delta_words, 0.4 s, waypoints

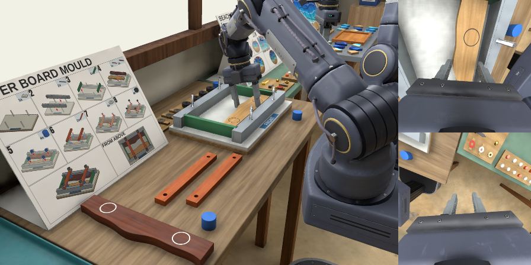R 437 323 1338, 0 100 0, 2 0 100, 36. L 154 459 1121, 21 97 -12, 84 -25 -48, 62. Base. Camera 515, 0 45 89, 100 0 0

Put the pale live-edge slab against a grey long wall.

R right 0 L right 3 up 4 near 3 tipnear 5 tipright 9 B500500500
